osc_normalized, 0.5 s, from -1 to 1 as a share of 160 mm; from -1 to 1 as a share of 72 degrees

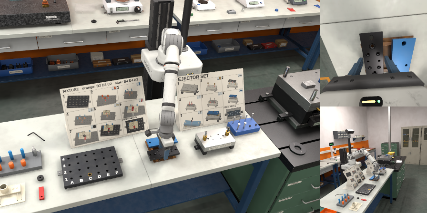R 699 -242 28, 0 0 -100, -100 -2 0, 64. Base. Camera 1645 -670 1150, -72 29 -63, 32 95 8

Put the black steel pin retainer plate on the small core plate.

[-0.001, 0.005, 0.006, 0.000, -0.001, -0.003, 0.17, 0.000, 0.000, 0.000]
